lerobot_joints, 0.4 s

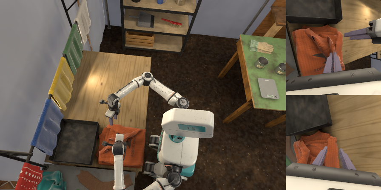R joints 93 31 -83 87 99 -87 -110, 509 -85 919, 1 25 -97, -24 -94 -24, 52. L joints 99 44 -79 115 -77 77 82, 417 59 986, 13 -41 -90, 12 -90 43, 4. Torso joints 282. Base. Camera 267 355 2304, 4 -45 -89, -98 -20 6
{"right_j1.pos": 93.0, "right_j2.pos": 31.0, "right_j3.pos": -82.9, "right_j4.pos": 87.0, "right_j5.pos": 99.5, "right_j6.pos": -86.6, "right_j7.pos": -109.5, "right_grip.pos": 40, "left_j1.pos": 99.5, "left_j2.pos": 43.5, "left_j3.pos": -79.2, "left_j4.pos": 115.2, "left_j5.pos": -76.7, "left_j6.pos": 76.9, "left_j7.pos": 82.5, "left_grip.pos": 3, "t1.pos": 281.6, "forward.pos": 0.0, "left.pos": 0.0, "turn_left.pos": 0.0}

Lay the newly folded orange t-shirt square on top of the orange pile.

{"right_j1.pos": 93.7, "right_j2.pos": 26.1, "right_j3.pos": -84.3, "right_j4.pos": 87.1, "right_j5.pos": 95.6, "right_j6.pos": -87.1, "right_j7.pos": -115.1, "right_grip.pos": 37, "left_j1.pos": 99.2, "left_j2.pos": 44.3, "left_j3.pos": -79.0, "left_j4.pos": 115.7, "left_j5.pos": -76.4, "left_j6.pos": 76.6, "left_j7.pos": 82.2, "left_grip.pos": 0, "t1.pos": 281.6, "forward.pos": 0.0, "left.pos": 0.1, "turn_left.pos": 0.0}
